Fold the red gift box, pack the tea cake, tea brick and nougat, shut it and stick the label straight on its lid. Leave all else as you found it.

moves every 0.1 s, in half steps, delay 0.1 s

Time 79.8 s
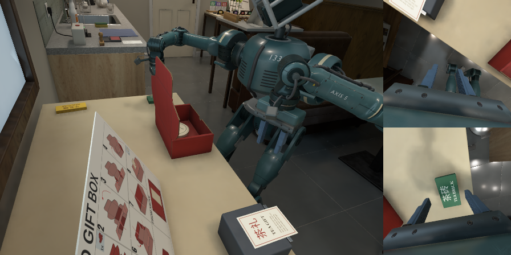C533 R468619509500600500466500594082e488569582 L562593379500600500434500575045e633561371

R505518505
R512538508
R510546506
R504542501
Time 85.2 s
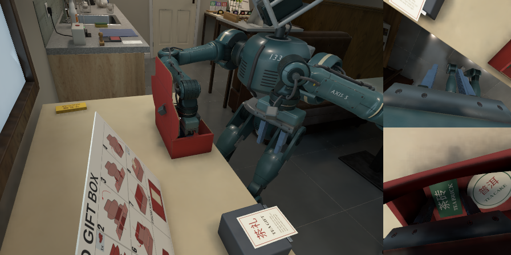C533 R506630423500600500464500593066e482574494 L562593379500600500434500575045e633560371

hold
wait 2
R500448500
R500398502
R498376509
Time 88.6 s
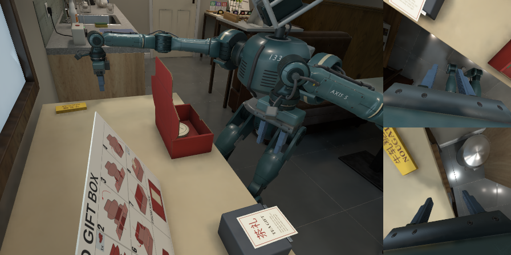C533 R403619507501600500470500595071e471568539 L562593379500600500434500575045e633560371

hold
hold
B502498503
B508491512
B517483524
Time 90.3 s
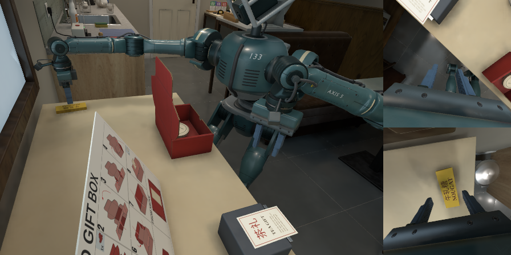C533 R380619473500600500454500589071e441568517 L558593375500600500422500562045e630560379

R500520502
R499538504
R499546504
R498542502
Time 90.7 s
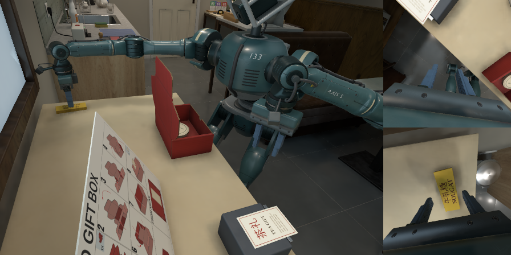C533 R380626474500600500454500589071e441571517 L558593375500600500422500562045e630560379

R500532502
R500522500
R500510500
R500504500
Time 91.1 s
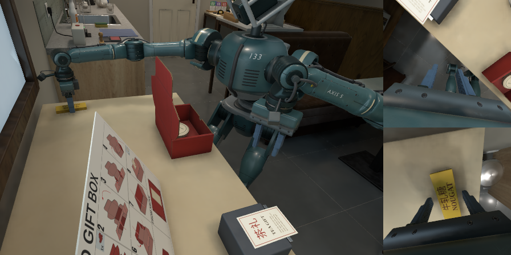C533 R380631474500600500454500589071e441573517 L558593375500600500422500562045e630560379

hold
R500500500500500500460
R500500500500500500460
R500500500500500500460
R500500500500500500460
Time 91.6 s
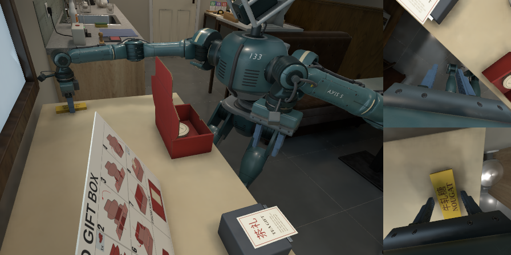C533 R380631474500600500454500589055e441573517 L558593375500600500422500562045e630560379

R500500500500500500460
R500500500500500500490
R500500500500500500490
R500500500500500500490
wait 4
R500450500
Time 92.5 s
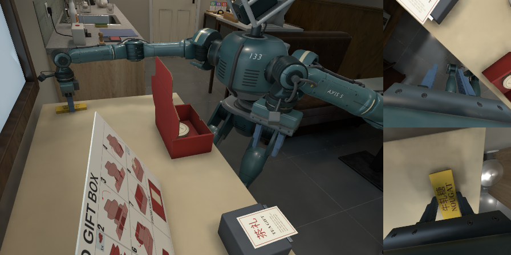C533 R380631474500600500454500589044e441573517 L558593375500600500422500562045e630560379

R502400500
R514376497498498500500
R527388494500496498500
R555416488500490498500e498468537
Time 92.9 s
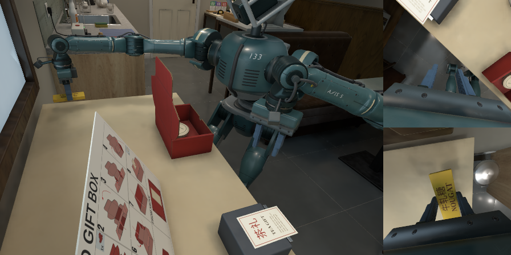C533 R381614474499600500453500588044e441567519 L558593375500600500422500562045e630560379

R582444482500484500500
R602468479502480500500
R614484477502480498500
R619492474502478498500
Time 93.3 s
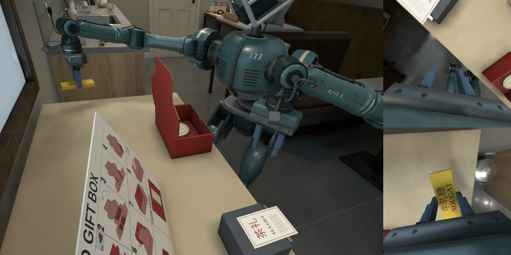C533 R399600470499600500443499582044e441564532 L558593375500600500422500562045e630560379

R617492474500478498500
R619492474500478498500e501500514
R619492474500478498500e501496506
R619492474500478498500e499496496
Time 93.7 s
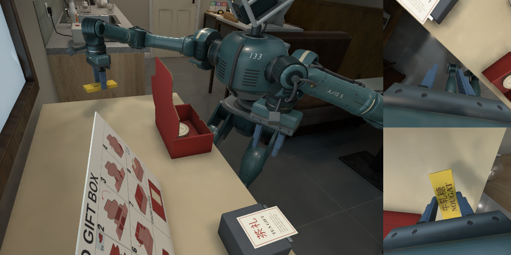C533 R421598465499600500432499573044e442564535 L558593375500600500422500562045e630560379

R617494474502480498500e498496484
R582496480502486498500
R535500490
hold
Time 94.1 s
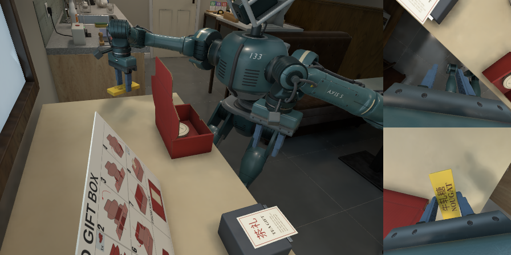C533 R444597461499600501423499563044e441563533 L558593375500600500422500562045e630561379

hold
R500500500
B498503496
B494508487
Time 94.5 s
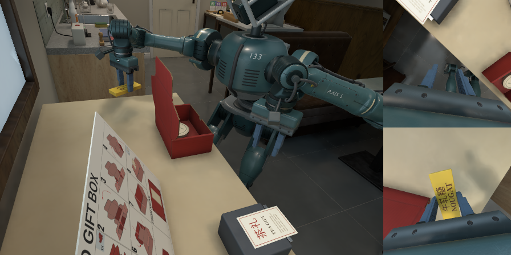C533 R445597461500600500423500563044e442563533 L558593375500600500422500563045e630560379

B490514476
B486520466
B482525458
B479530450
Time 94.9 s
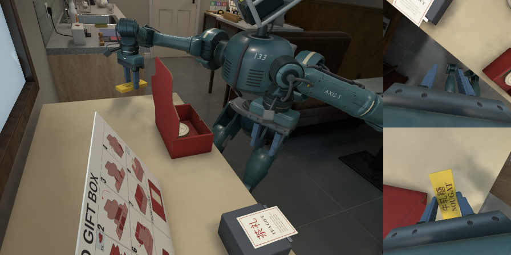C533 R450597470500600500428500569044e450563541 L556593376500600500427500568045e629560375

B477533444
B475536440
B474537438
B474537438
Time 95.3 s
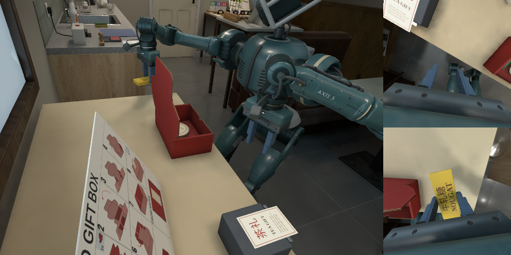C533 R467597492500600500442500582044e484563562 L553593379500600500442500581045e624560363

B476536439
B477534443
B479530449
B482526456
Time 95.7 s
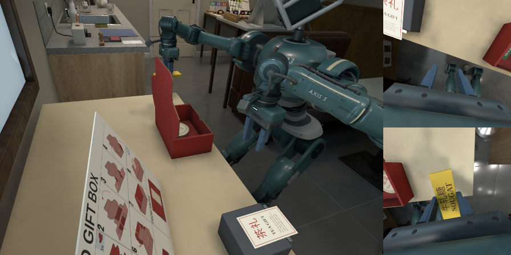C533 R485597508500600500457500590044e513563575 L551593382500600500456500590045e617560355

B485521464
B489515474
B493509484
hold
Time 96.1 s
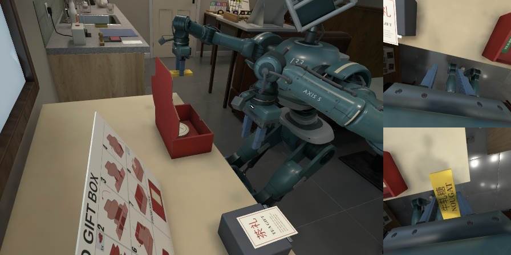C533 R495597515500600500465500594044e529563579 L550593384500600500464500593045e614560351

hold
hold
hold
hold
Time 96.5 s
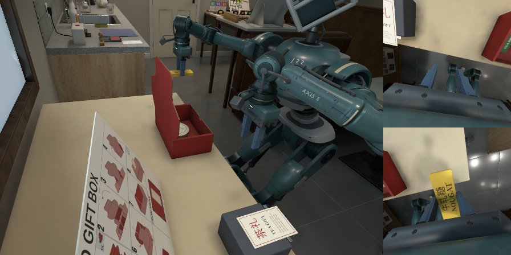C533 R495597515500600500465500594044e529563579 L550593384500600500464500593045e614560351

R505502448
R512506395
R515506372
R513506374
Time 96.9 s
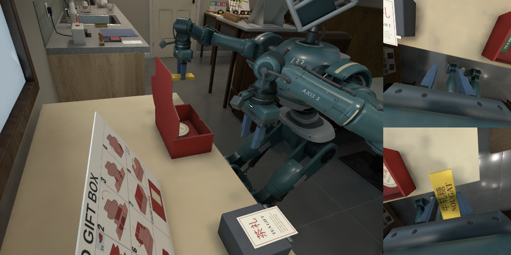C533 R496598501500600501465499594044e524563571 L550593384500600500464500593045e614560351

R513506376e463492400
R513506376e471490396
R513504376e480488392
R513506374
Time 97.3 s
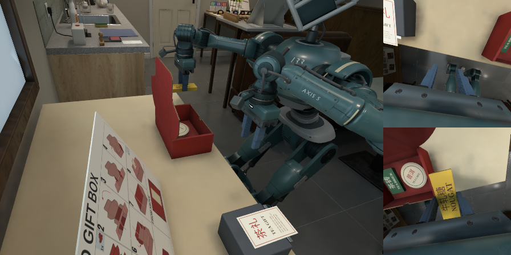C533 R500599470500600501465499594044e514561542 L550593384500600500464500593045e614560351

R513506376
R513504376498500500500
R513506376
R513510376
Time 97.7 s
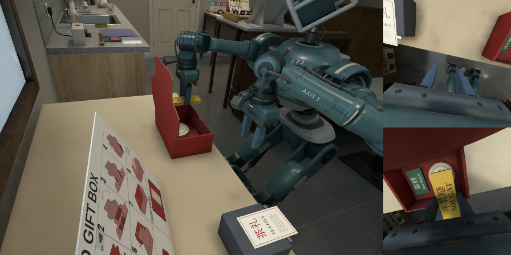C533 R503600447500600501465500594044e515561523 L550593384500600500464500593045e614561351

R512522380
R509532393e543502396
R505524438
R502508479
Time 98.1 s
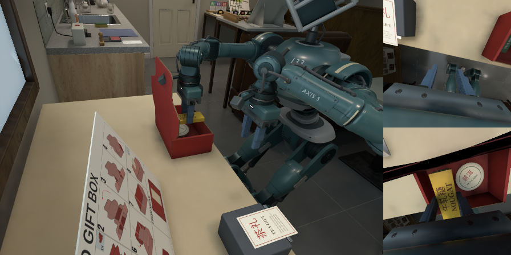C533 R506605423500600501465499594044e522561498 L550593384500600500464500593045e614560351

hold
hold
hold
hold
R498500500
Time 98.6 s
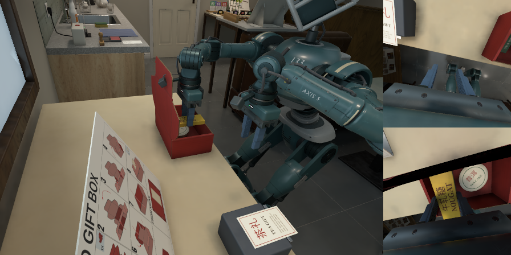C533 R506606423499600500465500594044e523561495 L550593384500600500464500593045e614560351

hold
R498498500
hold
hold
R500500500
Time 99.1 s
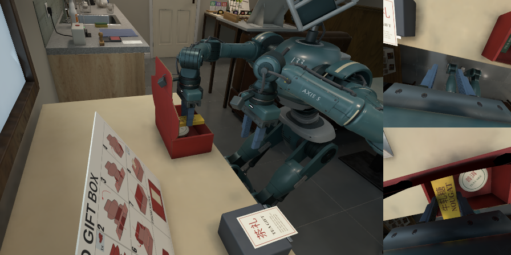C533 R505605423500600500465500594044e524561495 L550593384500600500464500593045e614560351

R500520500
R500552498
R498578498
R498584500
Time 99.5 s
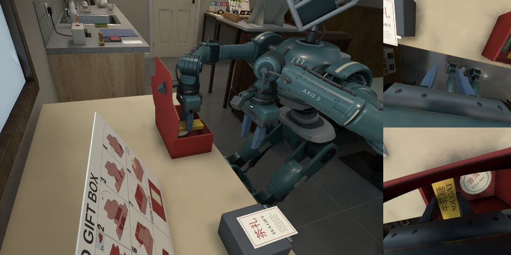C533 R505613423500600500465500594044e523564496 L550593384500600500464500593045e614560351

R500570500
R500544500
R500522500
R500508500
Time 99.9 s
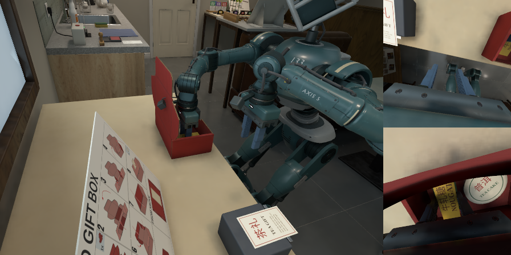C533 R505626423500600500465500594044e523572496 L550593384500600500464500593045e614560351

R500500500500500500514
R500500500
hold
hold
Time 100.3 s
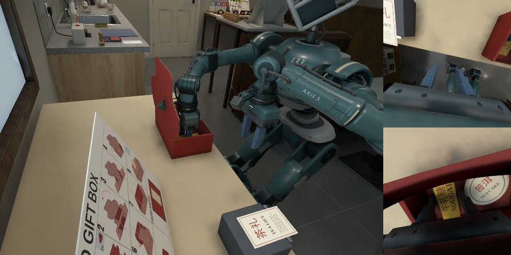C533 R505626423500600500465500594058e523572496 L550593384500600500464500593045e614560351

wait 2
R500448500e498466500 L477492497505520511500
R499396504500496500497e498440500 L454484494509542523500
R497378523500482500500e492436520 L445480494512550526500
R494392546500464498500 L445480494512550526497
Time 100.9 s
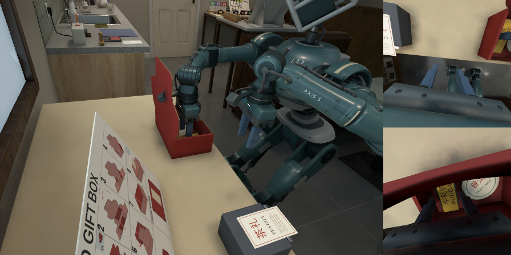C533 R505615423499600500464500593058e523566496 L545591383492600504479494598045e614561351

R487412571500448500495 L446480496512550528500
R484432584500436500491 L446480496512550528500
R478444587500430500500e479474579 L446480496512548528500
R474450586500430500500e486462577 L446482498512548526500
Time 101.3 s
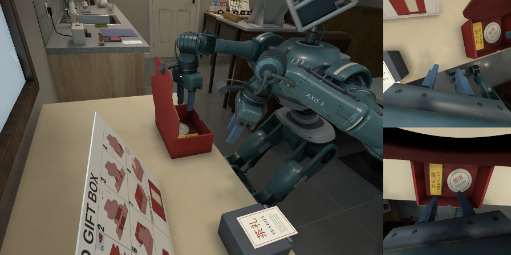C533 R502596436499600500434500575046e518557509 L533587382477595519518485597042e612563351

R468452585500430500500e492464574 L446482498510550526500
R463452582500432500496e498460566 L447482500510550528500
R456450579500432500500e502464557 L446484504512550528500
R449450577500430502500e507464550 L444488506512550528500
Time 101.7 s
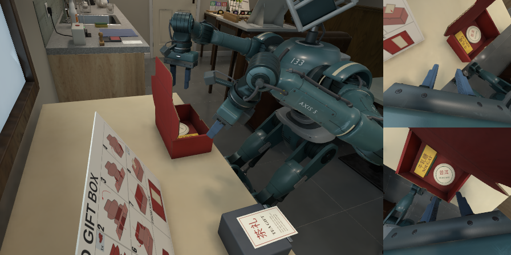C533 R494584457500600499403500526042e516547528 L520582382469586540559484579042e605565353

R440456571496430501500e507472541 L441494509512548528500
R429462559492434500500e506484525 L441496513510548526500
R418482528483448498500 L444500515510546525500
R408502494474464495497 L446502516510542525500
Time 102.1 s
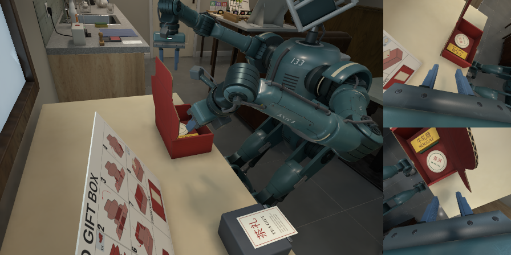C533 R483575469501600497402501482042e517544534 L509581383471577556583491555042e595567358

R429510483478478495497 L461504511508530517500
R467506491 L482500504502514508500
hold
hold
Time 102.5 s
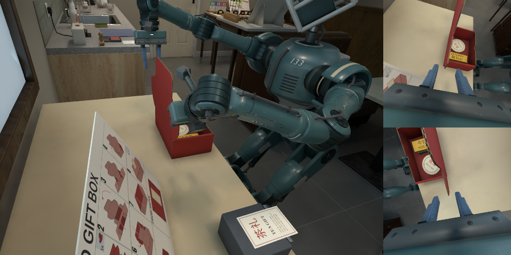C533 R469576468507598484407501465039e517546526 L501581386475571566594500535042e584567365

L500502500
hold
hold
R500504498498500500490 L498504502500500500488
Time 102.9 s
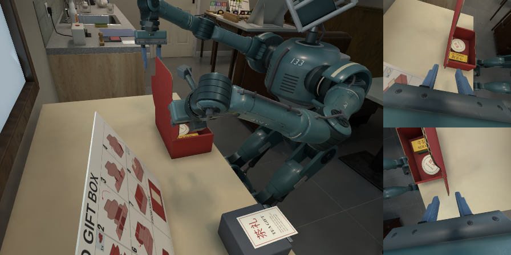C533 R469576468506599484406500465039e517546526 L501581386475571566594500535042e584567364

R501528494 L492522518
R502554491500500500479 L485540536500500500478
R502560491 L485546542
R502550491 L487538536
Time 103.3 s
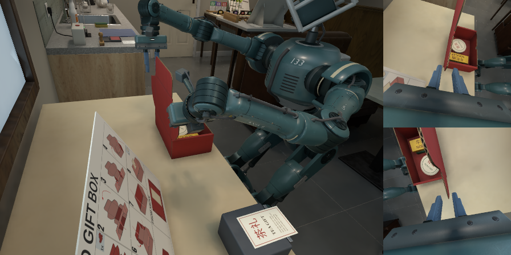C533 R469581467506598484406500465020e516549528 L500585390475571566594500535021e584570365

R501528496 L492520520
R502510498500500500484 L497506507500500500484
hold
hold
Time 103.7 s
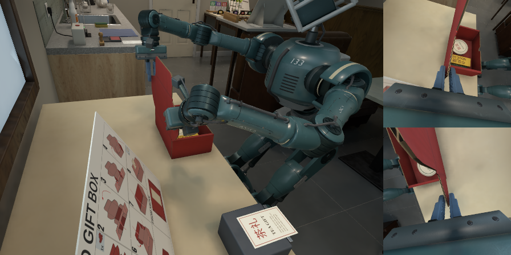C533 R469589466506598484406500465007e515553529 L498590395475571566594500535007e583573365

R500498500
R502498502500504500500 L502500500500496500500
R511498504500526500500e502492526 L509500504500474500500e544504470
R522498505500550500500 L518500508500450500500
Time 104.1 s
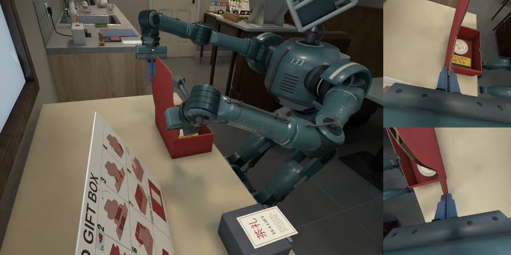C533 R470588466506598484406500466002e515553530 L498590395474571566593500536002e584573365

R530498504500560500500 L524500515500440500500
R529498502502562498500 L524500517500438500500
R528498498502564498500 L521500520500438500500
R527498494502564498500 L517498523502440500500
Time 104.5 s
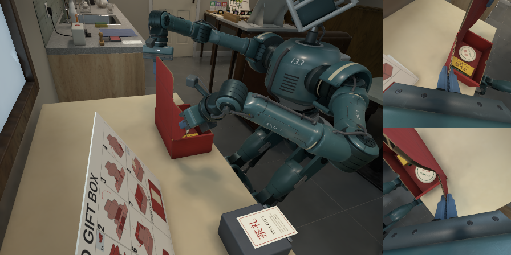C533 R475589467498598482400499505002e515552538 L502590397449571549570501571002e600574355

R527500492502564498500e504486507 L514498526500440498500
R526500488501564496500e504484501 L512500528500440498500
R526498486501562496500 L508500529500440500500
R525498482502562498500 L504500528500438500500
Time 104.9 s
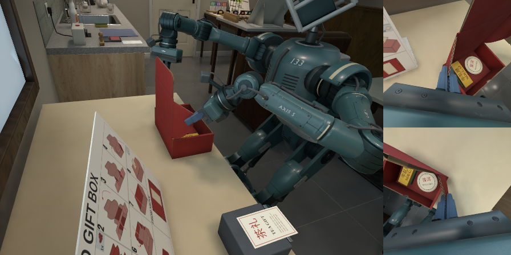C533 R481589465490598485414499550002e516550541 L505590402433571522531500595002e605571353

R522500479502562498500 L500500529500438500500
R520500477499562496500 L498500529500440500500
R519502475498562498500 L496502530501440504500e422484546
R520504477495558505500 L498506529498444511500
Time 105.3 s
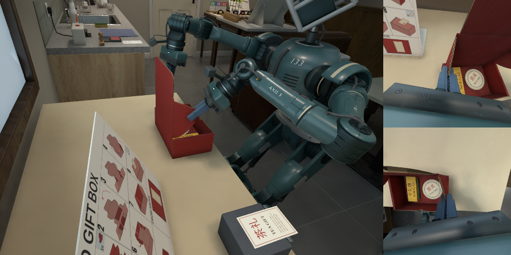C533 R485588461484598491445499584002e516548537 L506590408430571489485500599002e593569359

R526516488489540523500e503488516 L510516525492460526500
R533526501482522539500 L521526520487478542500
R537536510480508549500 L528534516483492551500
R534544513479504554500 L527540512480498556500
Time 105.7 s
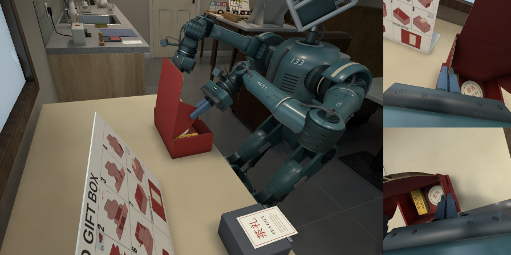C533 R491591458464593489474501596002e517546540 L508593413425555464456498590002e583570366

R529552512480502556500 L527546510478500556500
R525550511483500553500 L523544509479502552500e499554513
R515532505491500533500 L514530507489502533500e496530511
R506512501 L507512505e499512504
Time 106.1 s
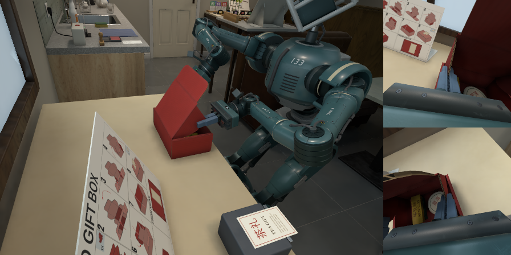C533 R498602461428565474472507596002e516552547 L514603415410510458457494590002e583583367

hold
hold
R498502498503500497516
hold
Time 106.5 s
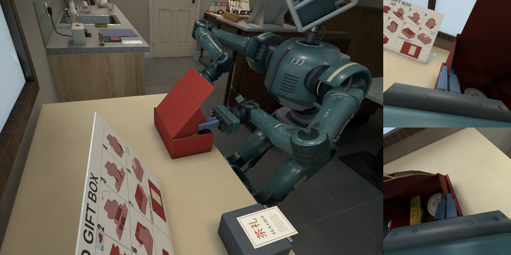C533 R499602461427563474472508596002e516552546 L514603415410509457457493590002e583583368

hold
hold
R500494502 L500502500500500500500
R518480506502500502500
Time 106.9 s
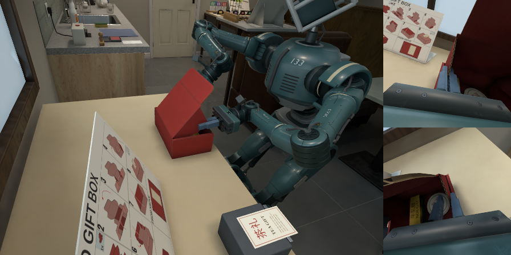C533 R499603461428565474472507596018e516552546 L514603415410509458457493590002e583583368

R536466515502498502500
R547460516502496502500e510468506
R540460524504494499504
R505470552517486492500
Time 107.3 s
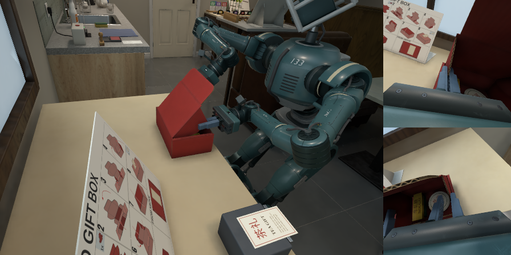C533 R505596464428564474471506595018e518548547 L514603416410509458458493590002e583584367

R469480581530476485509
R455478575538466477500
R458466550541460474509
R470454521540454477500
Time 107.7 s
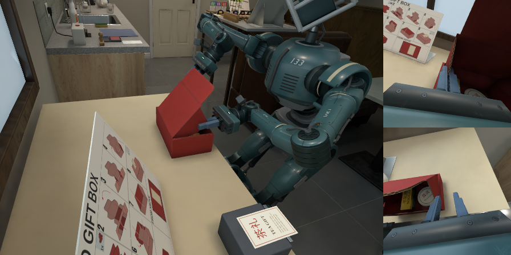C533 R501591477439575476455491589030e524546565 L514603416410508458458493590002e583584367

R479448505539450481510e505468487
R486444493538446485500e499464469
R489442486534444488507e495468460
R491446479530442489500e492472453
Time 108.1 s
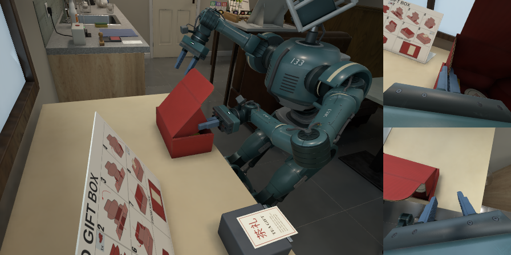C533 R496578479460590483422476558053e525538562 L514603416410508458458493590002e583584367

R493452471529440492505
R496458462525440492500
R497462458523438493504
R497464449523438493500
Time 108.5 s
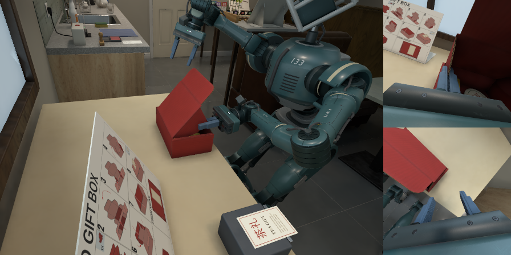C533 R494569474472595487405475519060e524535553 L514603416410508458458493590002e583583367

R501468440521440491500
R513476419518450490500e502482397
R525486398514460489500e510482379
R535496388510478488500e517490373
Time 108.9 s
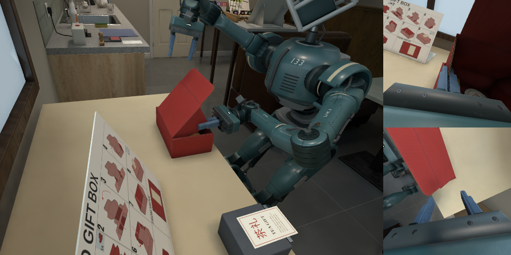C533 R495562460484598493405483475064e523531534 L514603416410508458458493590002e583583367

R534506396506494489503e524500386
R523506436
R507502478
R498500500
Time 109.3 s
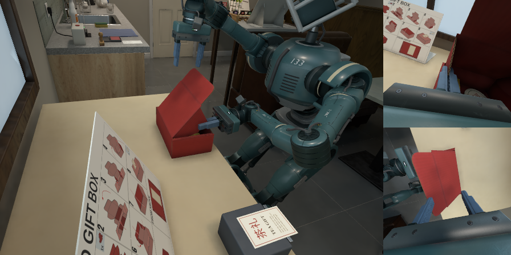C533 R502563440492600498407492465067e527530511 L514603416409508458458493590002e583584367

hold
hold
hold
R501516504
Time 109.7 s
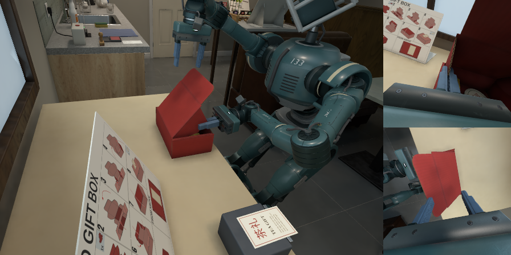C533 R502562440492600497407491465067e527530511 L514603416410508458458493590002e583584367

R502532510
R503540512
R505540511
R513546511500502500500
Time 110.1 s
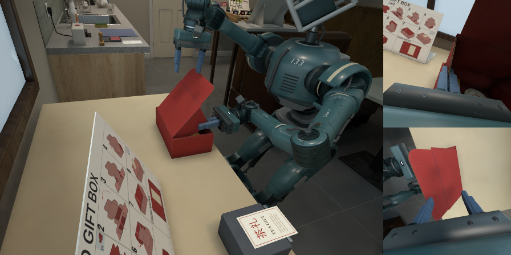C533 R503569442492600497407491465067e524533514 L514603416410508458458493590002e583584367

R523554511
R522562507
R513568503502500500497e489520515
R496572499
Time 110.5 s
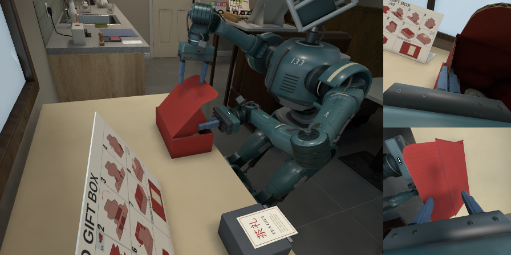C533 R507580444492600497406492466067e521537519 L514603416410508458458493590002e583584368

R482568494498500502483
R480554492
R484536493
R491530496
